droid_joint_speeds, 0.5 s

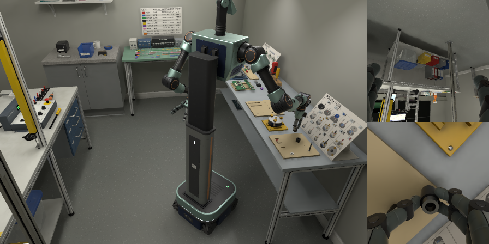R joints -10 43 90 43 -79 -5, 375 -476 925, 3 0 -100, 100 9 3, 17, tips 0 -17 145, 12 17 147, -12 17 146. L joints -41 7 102 1 -111 84, -28 298 882, -76 10 -65, -14 -99 0, 126, tips 0 75 145, 12 -74 147, -12 -74 147. Torso joints 920. Base. Camera -1295 -959 1964, 61 58 -54, 68 -73 -1

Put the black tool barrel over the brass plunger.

[0.05, -0.16, 0.25, -0.14, -0.27, -1.55, 0.98, 0.000, 0.000, 0.000, 0.000, 0.000, 0.000, 0.000, 0.000, 0.000, 0.00, 0.00, 0.00, 0.00, 0.00, 0.00, 0.00, 0.000, 0.000, 0.000, 0.000, 0.000, 0.000, 0.000, 0.000, 0.000, 0.000, 0.000, 0.000, 0.000]
